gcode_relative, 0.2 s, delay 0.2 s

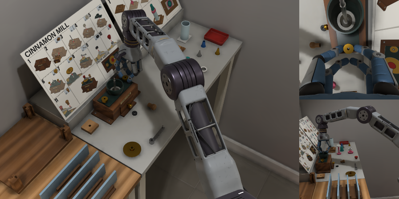R 926 -334 92, 1 21 -98, 100 -6 -1, 24, tips 18 -21 147, 18 19 146, -18 8 142, -18 -8 143. Camera 252 534 1194, 36 -55 -75, -83 -55 1

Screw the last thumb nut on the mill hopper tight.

G91 G1 X6.4 Y4.2 Z-0.3 A0.0 B-0.1 C22.2 S28.7
M100 (thumb) 0.0 1.3 0.2
M100 (middle) 0.0 6.7 2.5
M100 (ring) 0.0 -7.2 2.5
